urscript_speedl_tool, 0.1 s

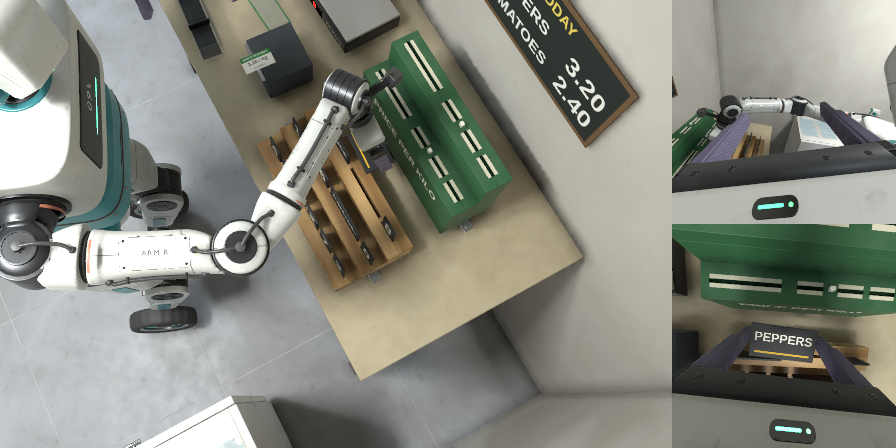R 90 1166 499, 23 97 10, 40 0 -91, 119. L -199 796 558, 42 19 -89, -81 -35 -47, 128. Base. Camera 1312, 1 96 27, 100 -2 0

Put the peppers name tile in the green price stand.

speedl(in_tool([-0.007, -0.028, -0.149, 0.05, 0.71, -0.03]), a=5) # right
rq_move(40) # right
speedl(in_tool([0.000, 0.000, 0.000, 0.00, 0.00, 0.00]), a=5) # left
rq_move(0) # left
set_base([0.000, 0.000, 0.00])
